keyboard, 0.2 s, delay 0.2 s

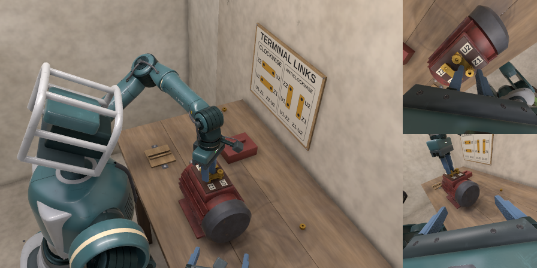R 50 845 532, 22 34 92, 98 -7 -20, 110. L 25 856 822, 1 100 -1, -51 0 -86, 29. Base. Camera 1074, 0 65 76, 100 0 0

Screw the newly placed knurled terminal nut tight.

L> a1 w1 k1 q25
